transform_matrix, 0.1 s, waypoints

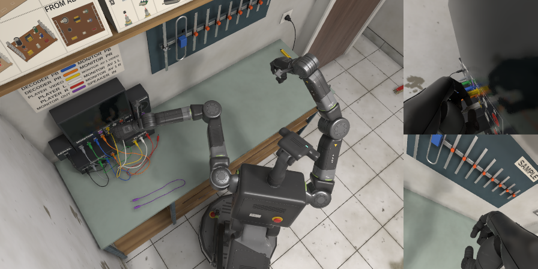R 501 58 529, 0 0 -100, 87 50 0, 8, tips 18 31 106, 18 64 108, 7 43 74, -10 40 66, -22 39 60. L 281 777 183, 22 50 -84, 64 -72 -26, 1, tips 18 -35 107, 19 -57 108, 7 -45 63, -10 -43 56, -22 -41 51. Base. Camera -378 325 1604, 45 1 -89, 15 -99 6
right matrix: -0.499 0.867 0.000 0.501 0.867 0.499 -0.001 0.058 -0.001 -0.001 -1.000 0.529; gripper: 0.008; thumb: 0.018 0.031 0.106; index: 0.018 0.064 0.108; middle: 0.007 0.043 0.074; ring: -0.010 0.040 0.066; little: -0.022 0.039 0.060
left matrix: 0.735 0.642 0.219 0.281 0.482 -0.722 0.496 0.777 0.476 -0.259 -0.840 0.183; gripper: 0.001; thumb: 0.018 -0.035 0.107; index: 0.019 -0.057 0.108; middle: 0.007 -0.045 0.063; ring: -0.010 -0.043 0.056; little: -0.022 -0.041 0.051
base: 0.000 0.000 0.000

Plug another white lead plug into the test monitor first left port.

right matrix: -0.485 0.874 -0.001 0.501 0.874 0.485 -0.003 0.058 -0.002 -0.003 -1.000 0.529; middle: 0.007 0.043 0.073; little: -0.021 0.039 0.060
left matrix: 0.731 0.647 0.216 0.283 0.487 -0.717 0.499 0.779 0.478 -0.259 -0.839 0.184; gripper: 0.000; thumb: 0.019 -0.040 0.105; index: 0.020 -0.051 0.105; ring: -0.011 -0.042 0.056; little: -0.021 -0.041 0.052
